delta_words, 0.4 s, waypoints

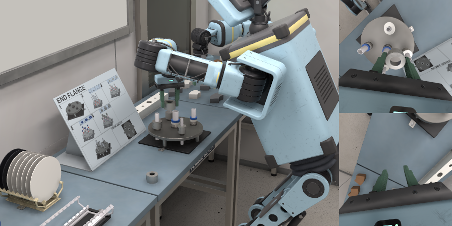R 134 742 2217, 0 100 -1, -95 -1 -31, 44. L -4 743 1944, 0 100 0, -97 0 -26, 48. Base. Camera 908, 0 37 93, 100 1 0

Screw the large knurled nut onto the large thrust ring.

R near 1 L right 23 down 15 away 23 ccw 12 close 8 B500500500
